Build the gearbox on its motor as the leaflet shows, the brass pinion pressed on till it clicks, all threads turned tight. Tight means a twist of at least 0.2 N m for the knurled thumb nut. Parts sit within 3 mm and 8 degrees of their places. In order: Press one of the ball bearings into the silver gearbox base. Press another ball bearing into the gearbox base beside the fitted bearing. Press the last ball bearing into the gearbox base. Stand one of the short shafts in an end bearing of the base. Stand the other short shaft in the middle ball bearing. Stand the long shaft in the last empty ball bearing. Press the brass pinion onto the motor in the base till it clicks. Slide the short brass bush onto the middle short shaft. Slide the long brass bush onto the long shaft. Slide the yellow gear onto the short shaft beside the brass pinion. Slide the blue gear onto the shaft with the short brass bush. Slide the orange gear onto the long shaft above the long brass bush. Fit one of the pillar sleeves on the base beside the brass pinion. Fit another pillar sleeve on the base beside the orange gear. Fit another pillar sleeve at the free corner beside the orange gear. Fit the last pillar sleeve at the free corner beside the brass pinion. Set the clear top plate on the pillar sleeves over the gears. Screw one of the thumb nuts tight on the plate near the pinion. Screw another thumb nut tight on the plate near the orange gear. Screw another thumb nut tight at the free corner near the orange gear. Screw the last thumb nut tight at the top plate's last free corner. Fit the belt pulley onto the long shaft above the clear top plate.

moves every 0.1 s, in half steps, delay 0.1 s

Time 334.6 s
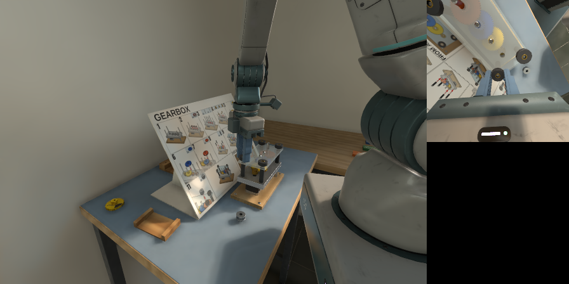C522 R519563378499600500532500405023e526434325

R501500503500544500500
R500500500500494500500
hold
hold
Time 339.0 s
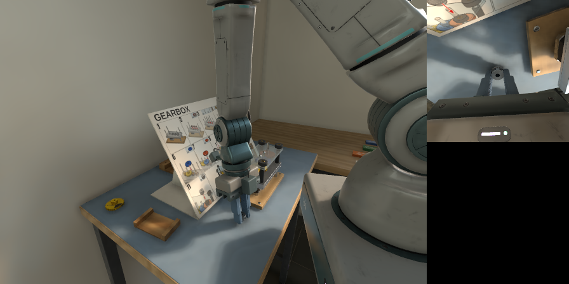C522 R515592350512598487573500568022e515447346

R500480500500506500500
R500456500500514500500
R502428504500528500500
R503406507500538500500
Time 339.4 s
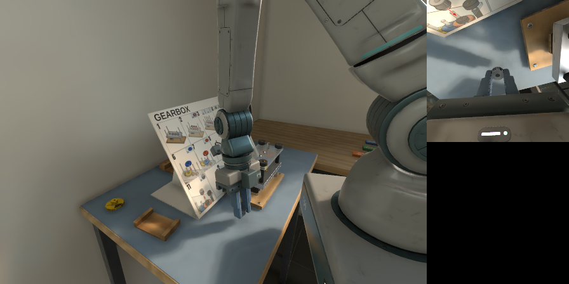C522 R515586350511599487578500563022e518443342

R507394514500546500500
R514394523498550499500
R521400537498552499500
R528408553498550499500
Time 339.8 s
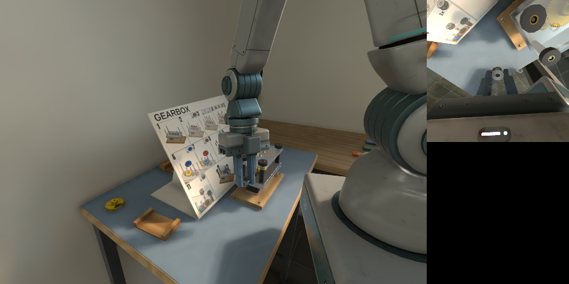C522 R517565354505599484594501535022e535431329

R536426570500550500500
R545448586501550498500
R550472596501552498500
R552490600501550498500
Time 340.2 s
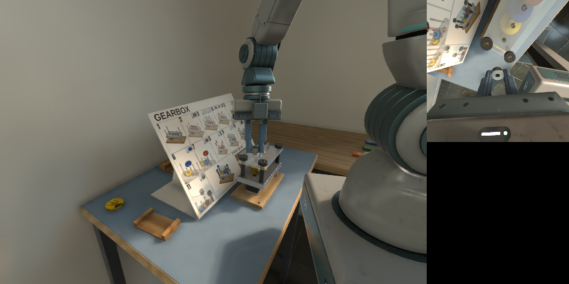C522 R525551368499598483600501500022e550426327

R552500600500550500500
R554504598500550500500
R552508597500548500500e460526560
R548510588501544498500
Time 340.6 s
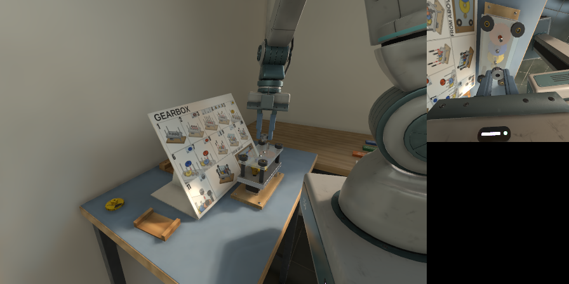C522 R536551389493598483593500464022e545429336

R535514565501532498500
R522514540500520500500
R511512519
R504506509502504501500
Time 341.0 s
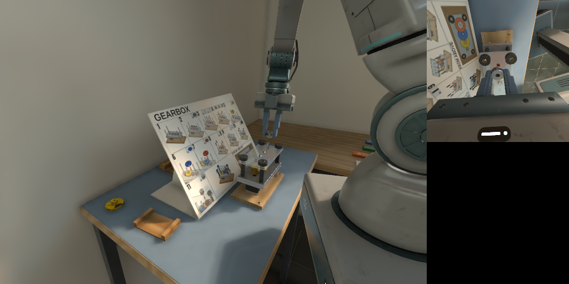C522 R543553401490598485584500446022e539434347

R501502503
hold
hold
hold
R494504487
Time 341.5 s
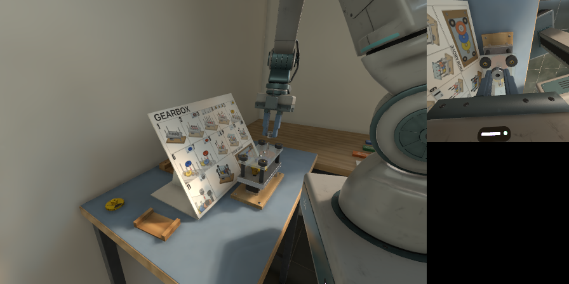C522 R543554401490598486584501445022e539434348

R488508474
R487508475
R491506487
R498506496
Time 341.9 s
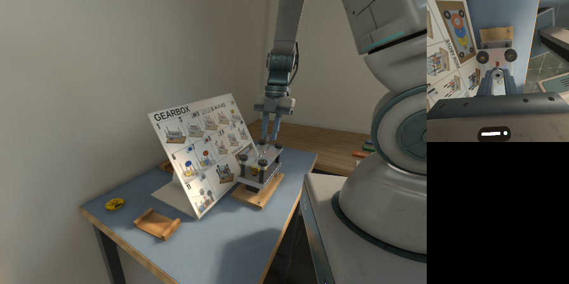C522 R541555397490598486584501445022e539433346

R500508500
R500508500
R500508500
hold
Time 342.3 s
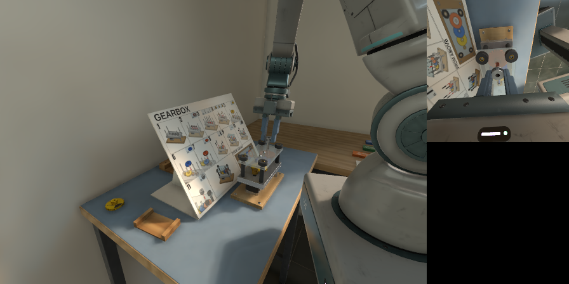C522 R541557397490598486584501445022e539434347

hold
hold
R500510500
R500522500
R500524500
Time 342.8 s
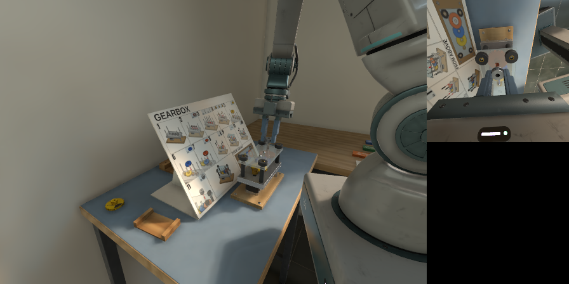C522 R541558397490598486584501445022e538434348

R502518501
R500510500
hold
hold
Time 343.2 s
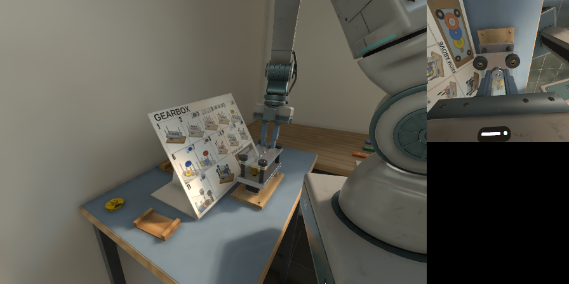C522 R541562397490598486584501445022e537436350

hold
R500498500500500500510
hold
hold
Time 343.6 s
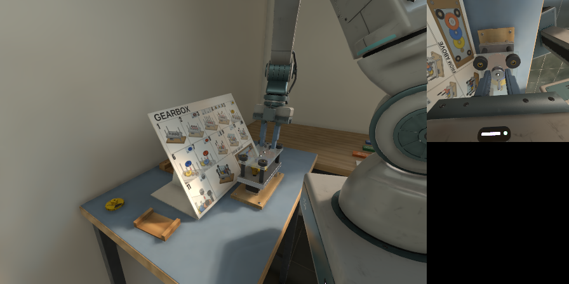C522 R541562397490598486584501445032e537436350

hold
R500498500
R500482500
R501460498500500500540
R504434490500500500540
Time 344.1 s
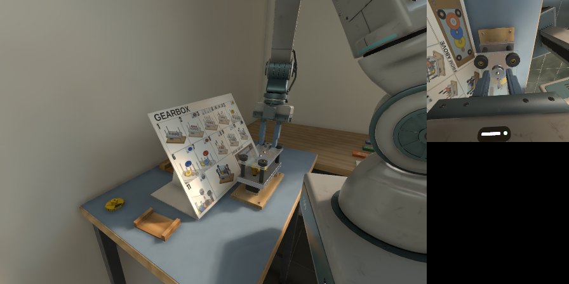C522 R541559397490598486584501445033e537436350

R507418481500500500534
R511416464
R516426453
R514444456498500499500
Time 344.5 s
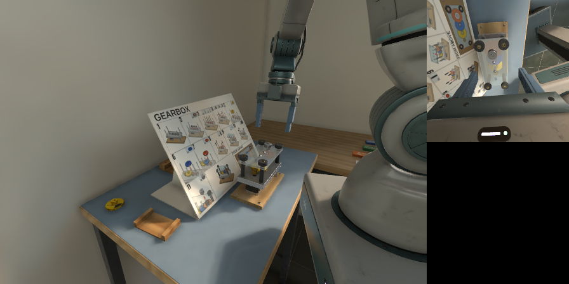C522 R542544392490598486584501445080e547428337

R510462469
R505482484
hold
R500500500
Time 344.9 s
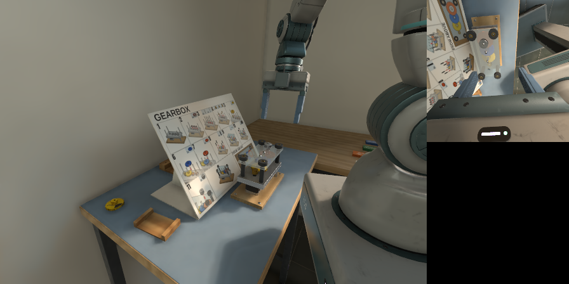C522 R545537387490598486584500445080e560424327

hold
hold
hold
hold
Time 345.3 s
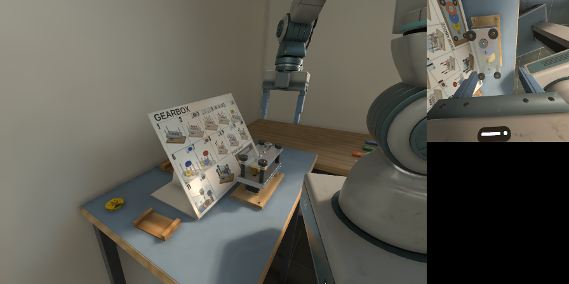C522 R544537387490598485584500445080e560424327

hold
hold
hold
hold
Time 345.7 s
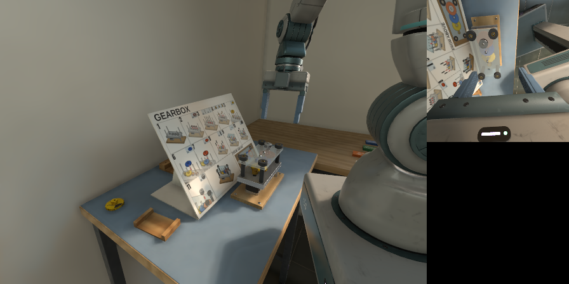C522 R544537387490598485584500445080e560424327

hold
